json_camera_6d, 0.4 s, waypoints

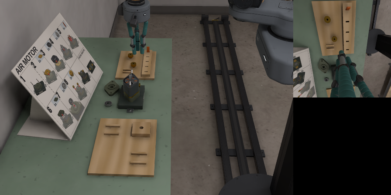R -34 -191 1547, 2 80 59, 80 -37 47, 20. Base. Camera 874, -2 -80 -60
{"arm": {"position": [-0.034, -0.191, 1.547], "rotation": [-0.598, -0.467, 0.651, 0.801, -0.368, 0.472], "gripper": 0.020}, "base": [0.000, 0.000, 0.000]}

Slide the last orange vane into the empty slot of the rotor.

{"arm": {"position": [-0.010, -0.234, 1.630], "rotation": [-0.224, -0.576, 0.786, 0.974, -0.147, 0.171], "gripper": 0.020}, "base": [0.000, 0.000, 0.000]}
